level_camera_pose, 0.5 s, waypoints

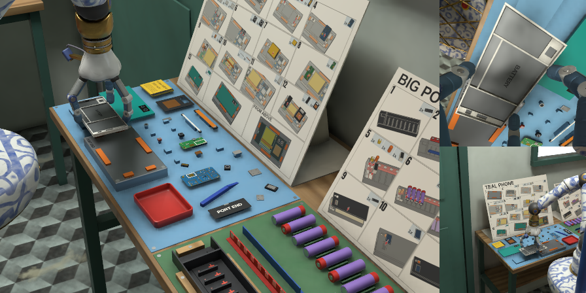R -257 661 1197, 0 100 1, 87 0 49, 99, tips 0 -61 146, 47 30 147, -47 30 147. Base. Camera 717, 0 53 85, 100 0 0
R436665549500600501587500549099t500500500i500500500m500500500 B500500500

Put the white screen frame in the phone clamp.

R451667525500600501588500548096t500504500i501498500m499499500
